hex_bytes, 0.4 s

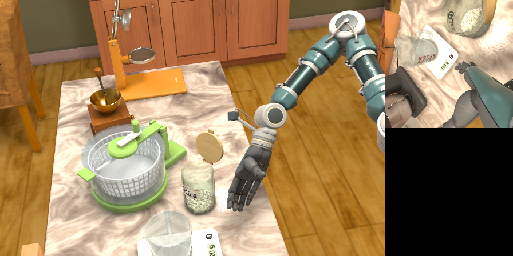R 68 964 911, -8 16 -98, -47 86 18, 96, tips 15 -37 107, 21 130 107, 4 130 108, -13 131 105, -30 124 84. Camera 1128, -5 63 78, 100 7 0

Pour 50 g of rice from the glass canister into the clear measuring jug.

6F797E6054BF9F8814000800800800800800800800800800800800800800800800
